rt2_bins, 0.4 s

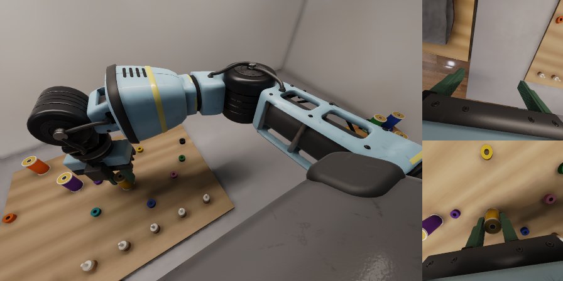R 480 65 48, 0 1 -100, -36 -93 0, 31. L 352 507 181, 0 0 -100, 0 -100 0, 110. Base. Head -30 50. Camera 207 -38 420, 56 -32 -77, -50 -87 0

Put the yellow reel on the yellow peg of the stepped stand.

0 127 122 144 128 128 127 254 128 128 128 128 128 128 0 128 128 128 128 128
